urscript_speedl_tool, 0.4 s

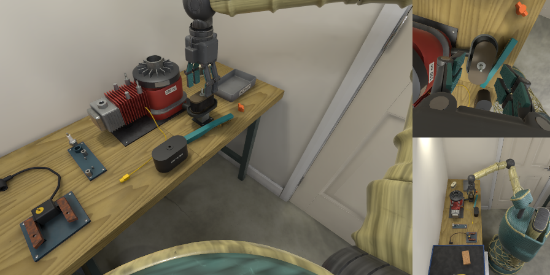R -13 353 572, 0 100 0, 72 0 -69, 68. Base. Camera 501, 0 72 69, 100 0 0

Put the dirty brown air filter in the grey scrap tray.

speedl(in_tool([0.002, 0.000, 0.095, 0.00, 0.00, 0.00]), a=5)
rq_move(101)
set_base([0.000, 0.000, 0.000])
